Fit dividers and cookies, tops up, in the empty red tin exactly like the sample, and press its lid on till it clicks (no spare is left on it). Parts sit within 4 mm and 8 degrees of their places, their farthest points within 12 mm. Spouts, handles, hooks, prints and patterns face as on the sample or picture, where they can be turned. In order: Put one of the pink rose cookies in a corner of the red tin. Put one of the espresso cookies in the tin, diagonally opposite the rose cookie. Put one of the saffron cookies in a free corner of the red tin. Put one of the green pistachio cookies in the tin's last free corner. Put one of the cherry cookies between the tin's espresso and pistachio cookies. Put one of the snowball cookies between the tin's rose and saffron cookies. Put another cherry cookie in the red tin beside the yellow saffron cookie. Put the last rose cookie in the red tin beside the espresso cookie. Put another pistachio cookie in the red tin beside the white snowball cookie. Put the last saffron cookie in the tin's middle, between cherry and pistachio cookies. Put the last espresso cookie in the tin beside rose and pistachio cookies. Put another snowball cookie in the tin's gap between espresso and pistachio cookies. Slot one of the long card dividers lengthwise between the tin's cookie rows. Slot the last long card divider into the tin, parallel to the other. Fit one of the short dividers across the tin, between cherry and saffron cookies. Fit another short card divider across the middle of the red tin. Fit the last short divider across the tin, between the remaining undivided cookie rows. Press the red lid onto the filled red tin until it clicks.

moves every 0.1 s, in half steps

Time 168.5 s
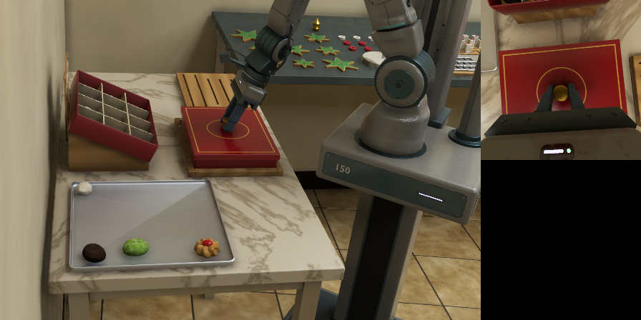C528 R508682625460591493481499598029e563546619

R498520500e474512499
R498522500e472514501
R496530500e466520497
R496530500e470520497
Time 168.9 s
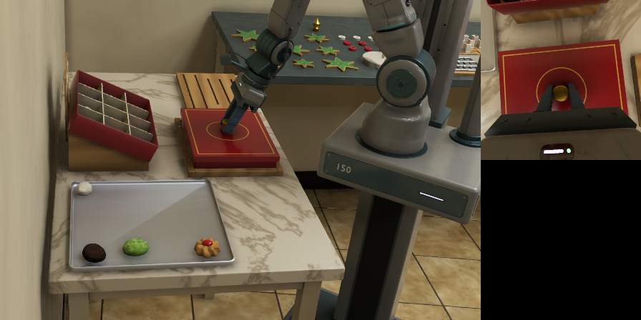C528 R508683625458591493481499598029e560547618

Re472518497
hold
hold
R498516500
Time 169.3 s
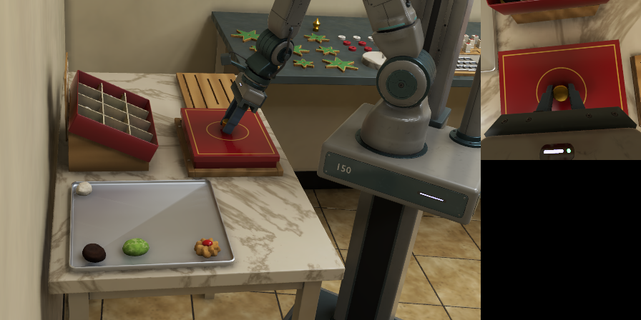C528 R508683625458590493481499598029e560547618

R500506500
R500500500
R502496500
hold
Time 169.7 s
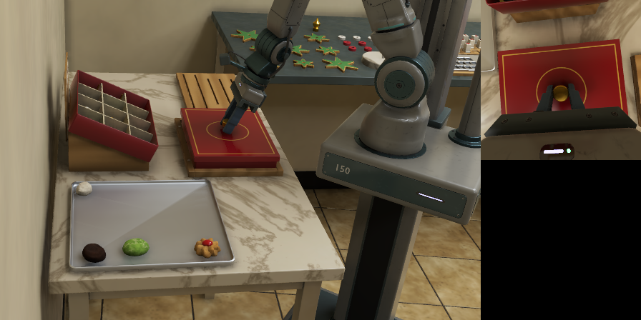C528 R508683625459591493481499598029e561547618

hold
hold
R502496500500500500521
hold
hold
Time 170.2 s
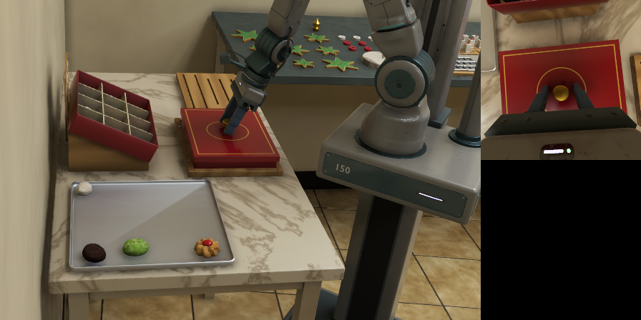C528 R508682625459591493481499598050e562546618

hold
R500494498
R500478498
R500464498
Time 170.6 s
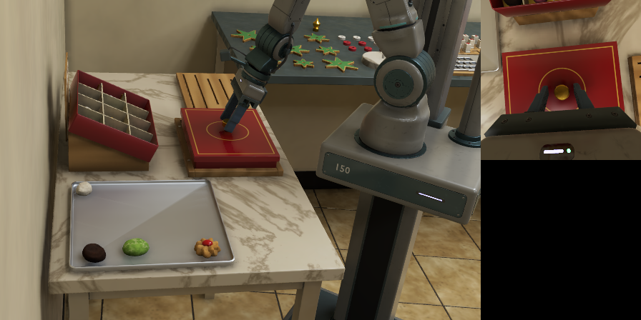C528 R508679625460591493481499598050e564545619

R500458500
R498458502
R498458502
R500452498
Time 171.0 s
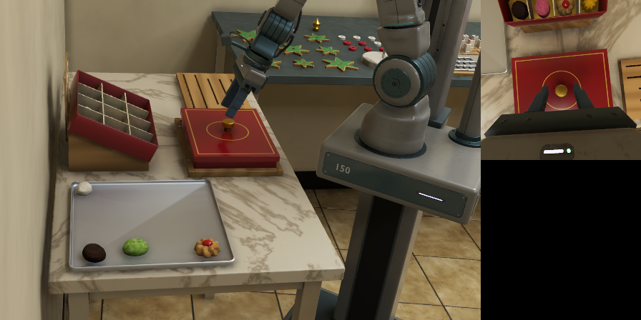C528 R508670625459591493481499598050e574541617

R500434498
R500426500498500500530
R502438500
R502462502500500500500
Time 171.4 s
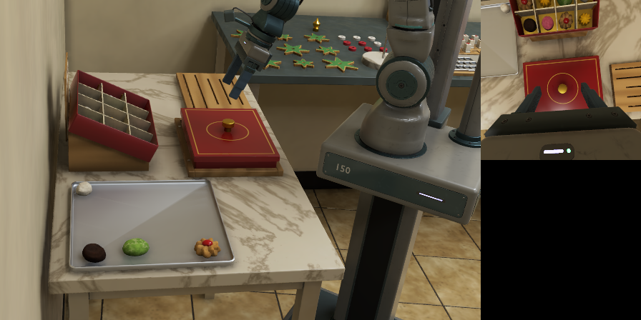C528 R508656625459591492481500598080e585537608

R498484502
hold
hold
hold
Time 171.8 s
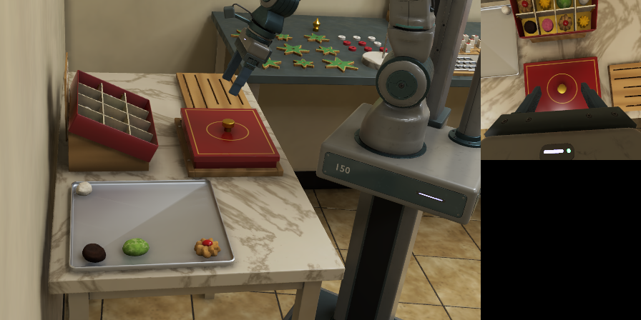C528 R508655625459591493481499598080e587536607

hold
hold
hold
hold
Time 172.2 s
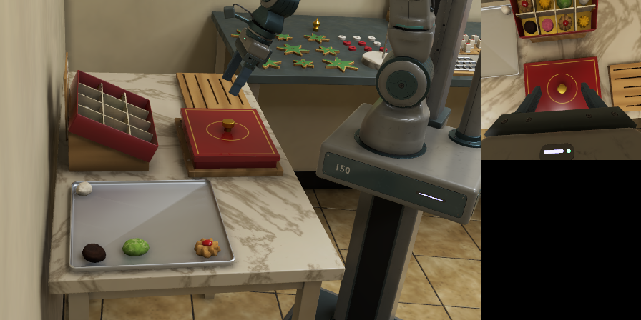C528 R508655625459591493481499598080e587536607

hold
hold
hold
hold
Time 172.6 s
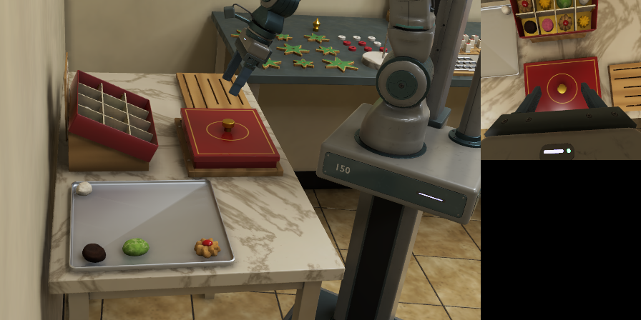C528 R508655625459591493481499598080e587536607

done
